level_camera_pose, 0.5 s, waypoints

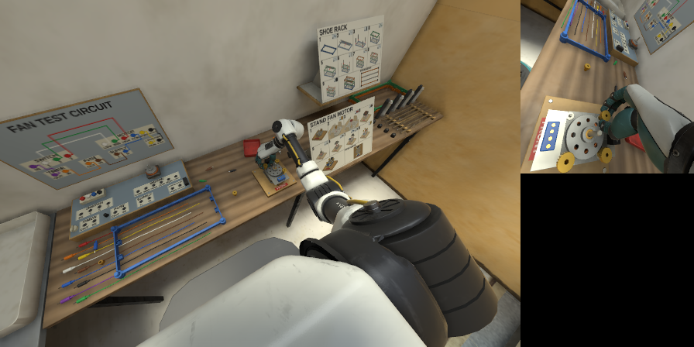R 27 662 513, 1 100 0, -100 1 -9, 13, tips 16 34 124, 24 63 125, 6 61 125, -10 40 63, -21 39 57. Base. Head -29 55. Camera 1553, 0 82 57, 100 0 0
R507666378501600500400501491013t500500500i500500500m500500500r500500500l500500500 B500500500 E500500

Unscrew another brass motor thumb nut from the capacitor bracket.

R506665378500600500433500426000t499507498i499495499m500497499r500500496l500501496
